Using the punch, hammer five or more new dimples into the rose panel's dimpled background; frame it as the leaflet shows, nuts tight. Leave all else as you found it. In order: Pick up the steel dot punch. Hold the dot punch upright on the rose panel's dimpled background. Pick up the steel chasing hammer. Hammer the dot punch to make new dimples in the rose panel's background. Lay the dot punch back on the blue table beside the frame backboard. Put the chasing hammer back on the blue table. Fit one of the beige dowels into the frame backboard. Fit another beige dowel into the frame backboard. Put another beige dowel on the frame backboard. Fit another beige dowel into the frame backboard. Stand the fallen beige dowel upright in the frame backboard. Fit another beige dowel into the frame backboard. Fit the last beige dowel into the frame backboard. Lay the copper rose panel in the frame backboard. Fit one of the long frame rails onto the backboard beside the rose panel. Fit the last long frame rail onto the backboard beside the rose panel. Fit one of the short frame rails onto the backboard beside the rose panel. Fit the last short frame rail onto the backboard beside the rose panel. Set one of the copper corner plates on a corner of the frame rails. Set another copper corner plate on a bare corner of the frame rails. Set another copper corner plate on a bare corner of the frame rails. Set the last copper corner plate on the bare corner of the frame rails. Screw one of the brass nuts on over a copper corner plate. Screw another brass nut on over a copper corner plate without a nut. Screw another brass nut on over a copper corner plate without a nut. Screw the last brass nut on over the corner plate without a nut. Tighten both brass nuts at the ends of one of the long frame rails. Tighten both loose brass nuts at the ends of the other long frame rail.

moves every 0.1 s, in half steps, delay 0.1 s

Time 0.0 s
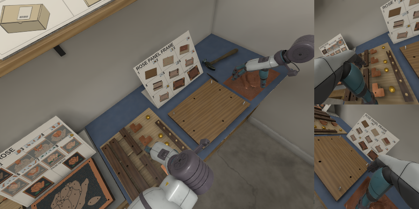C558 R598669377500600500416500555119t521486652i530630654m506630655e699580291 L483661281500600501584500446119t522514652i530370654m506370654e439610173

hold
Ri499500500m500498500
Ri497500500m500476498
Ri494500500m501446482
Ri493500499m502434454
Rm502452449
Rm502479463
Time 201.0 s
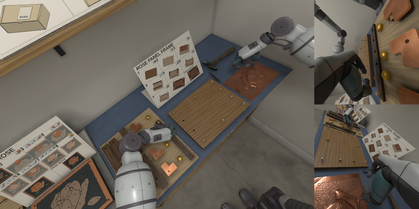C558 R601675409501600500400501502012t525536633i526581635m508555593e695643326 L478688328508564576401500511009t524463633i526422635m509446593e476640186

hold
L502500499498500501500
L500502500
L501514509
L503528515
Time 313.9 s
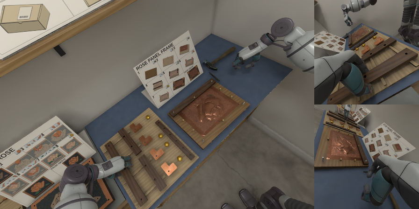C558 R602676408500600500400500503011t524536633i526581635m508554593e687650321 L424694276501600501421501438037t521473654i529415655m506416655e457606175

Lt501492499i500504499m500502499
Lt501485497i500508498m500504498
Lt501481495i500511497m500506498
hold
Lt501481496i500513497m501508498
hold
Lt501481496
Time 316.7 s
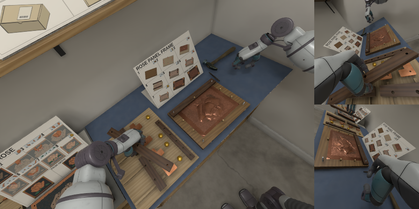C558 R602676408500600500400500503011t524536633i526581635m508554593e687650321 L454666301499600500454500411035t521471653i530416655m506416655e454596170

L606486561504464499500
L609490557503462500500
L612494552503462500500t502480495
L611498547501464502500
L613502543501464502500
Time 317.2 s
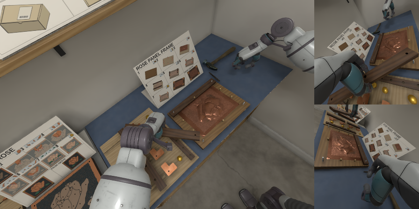C558 R602676408500600500400500503011t524536633i526581635m508554593e687650321 L483663316499600501488501401035t521471653i530416655m506416655e456605180

L615504542503464500500
L616510537502466499500e534576577
L616514534500466500500e541580584
L617516531500466503500e555584589
L619518527500466503500e566586590
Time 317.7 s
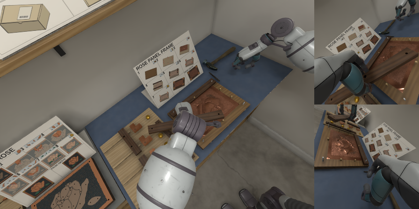C558 R602676408500600500400500503011t524536633i526581635m508554593e687650321 L514666326499600502521502402035t521471653i530416655m506416655e467627200

L618522523500468500500e575584589
L619530517498468501500e584582587
L618528515500468503500e592576589
L617530514498470501500e599568581
L604542510498472501500e594562565
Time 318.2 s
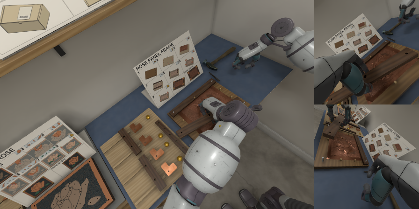C558 R601676408500600500400500503011t524536633i526581635m508554593e687650321 L545672332498600502550503413035t521471653i530416655m506416655e489648223

L586544509500476503500e583550549
L554548503498486501500e554534520
L526546501e526518498
L504528499
hold
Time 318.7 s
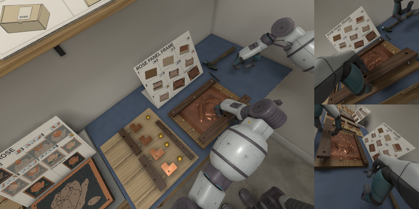C558 R602676409500600500400500503011t524536633i526581635m508554593e687650321 L561684333497600501562502421035t522471653i530416655m506416655e502655228

L500500500
hold
hold
hold
L500504500
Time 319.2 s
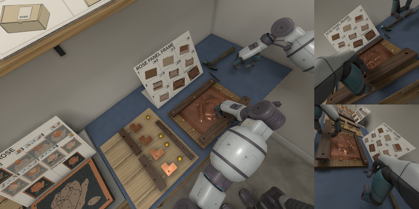C558 R602676408500600500400500503011t524536633i526581635m508554593e687650321 L561684333497600501562502421035t522471653i530416655m506416655e502655228

L500508500503502500500
L500512500
L499514498
hold
L500502500
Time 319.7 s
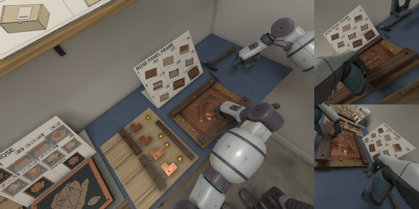C558 R602676408500600500400500503011t524536633i526581635m508554593e687650321 L561687333497600502561503421035t522471653i530416655m506416655e502656226

hold
hold
L500510500
L500522500497500500500
L500522497
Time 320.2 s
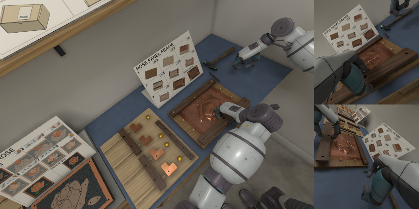C558 R602676408500600500400500503011t524536633i526581635m508554593e687650321 L561690333497600501561503421035t522471653i530416655m506416655e503657226

L502516499t502485497i500509498m500506498
Lt501495499i500503499m500502499
L500502500t500501500i500499500m500499500
hold
Li500499500m500499500
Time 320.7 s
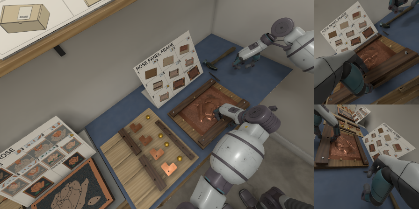C558 R602676408500600500400500503011t524536633i526581635m508554593e687650321 L561692333497600501561502421038t522473653i530415655m506414655e503657225

Lt500501500i500499500m500499500
Lt500502500i500497500m500497500
Lt500505500i500493500m500494500
Li500492500
Lt500501500i500495500
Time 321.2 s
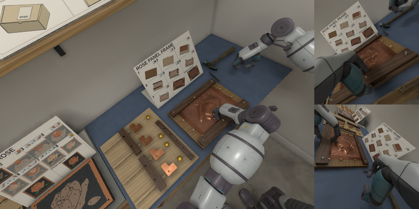C558 R602676408500600500400500503011t524536633i526581635m508554593e687650321 L561692333497600501561502421048t522477653i530408655m506409655e503657225

L500496500i500499500
L500472500i500502500m500500499e493492510
L495450504502498499500t500501500i499500500m500499499e490488520
L475444523506492501500t500502500i500499500m500498500e489486523
L450452544510484503500e491486521
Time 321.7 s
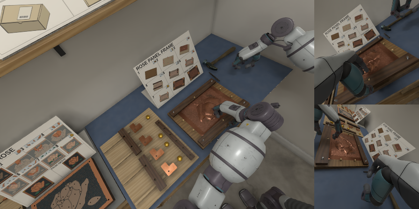C558 R602676408500600500400500503011t524536633i526581635m508554593e687650321 L559683335497600503563504422050t522477653i529407655m506407654e501655228

L424466563514478502500e491484519
L412484572517472503500e491488514
L402492569518470504500e492490513
L397490563518470504500e493490510
L391490555518468504500e490490507
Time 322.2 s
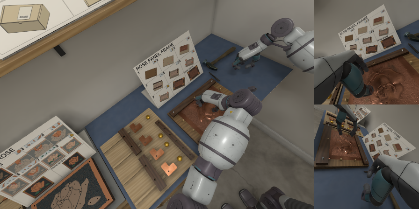C558 R602676408500600500400500503011t524536633i526581635m508554593e687650321 L534677353493598516580515442051t522478653i530406655m506406655e499652233

L387492545517466503500e491490504
L383494533516466501500e490492503
L380494526514466502500e488490501
L377498515511464502500e488492501
L376496507510464500500e487490499
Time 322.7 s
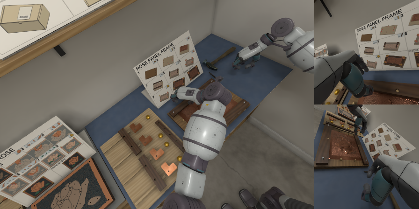C558 R602676408500600500400500503011t524536633i526581635m508554593e687650321 L502675362485596525594521472051t522478653i530406655m506406655e496649234

L376498494509464499500e486492495
L377498484507464500500e485490493
L380500474503464498500e485490493
L382500465502462496500e485490493
L385502455501462494500e483490490
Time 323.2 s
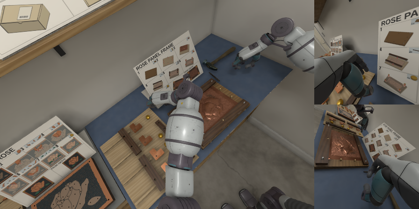C558 R602676408500600500400500503011t524536633i526581635m508554593e687650321 L469675357480595523598519506051t522478653i530406655m506406655e492646233

L388502445500462493500e482490489
L394504436497462492500e482490489
L402506428495462489500e483490487
L410508417491462487500e484490485
L419508410489462485500e483490483
